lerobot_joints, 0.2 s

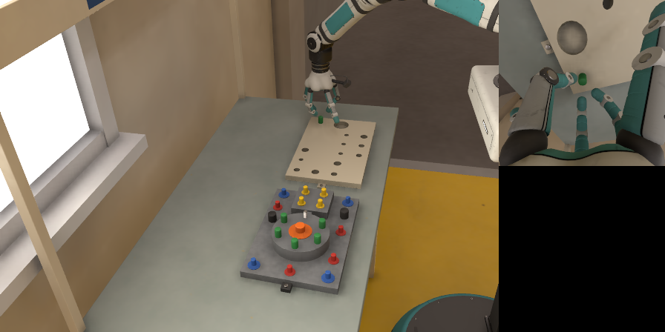R joints 41 71 62 0 47 -53, 563 -443 69, 0 0 -100, 98 21 0, 35, tips 0 -25 147, 113 -37 129, 15 20 147, -15 21 146, -113 -36 129. Torso joints 874. Base. Camera 439 1168 942, 20 -80 -56, -98 -19 -8
{"j1.pos": 41.3, "j2.pos": 70.9, "j3.pos": 61.9, "j4.pos": -0.1, "j5.pos": 47.3, "j6.pos": -53.4, "grip.pos": 22, "thumb_x.pos": 0.0, "thumb_y.pos": -25.5, "thumb_z.pos": 146.6, "index_x.pos": 113.3, "index_y.pos": -36.8, "index_z.pos": 128.7, "middle_x.pos": 14.7, "middle_y.pos": 20.3, "middle_z.pos": 146.7, "ring_x.pos": -15.2, "ring_y.pos": 20.9, "ring_z.pos": 146.4, "little_x.pos": -112.6, "little_y.pos": -36.5, "little_z.pos": 129.4, "t1.pos": 874.3, "forward.pos": 0.0, "left.pos": 0.0, "turn_left.pos": 0.0}

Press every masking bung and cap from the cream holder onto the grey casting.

{"j1.pos": 41.3, "j2.pos": 70.8, "j3.pos": 62.1, "j4.pos": -0.2, "j5.pos": 47.1, "j6.pos": -53.3, "grip.pos": 22, "thumb_x.pos": 0.0, "thumb_y.pos": -25.6, "thumb_z.pos": 146.6, "index_x.pos": 112.7, "index_y.pos": -36.5, "index_z.pos": 129.3, "middle_x.pos": 14.8, "middle_y.pos": 20.7, "middle_z.pos": 146.8, "ring_x.pos": -15.2, "ring_y.pos": 20.4, "ring_z.pos": 146.7, "little_x.pos": -112.6, "little_y.pos": -36.5, "little_z.pos": 129.5, "t1.pos": 874.3, "forward.pos": 0.0, "left.pos": 0.0, "turn_left.pos": 0.0}
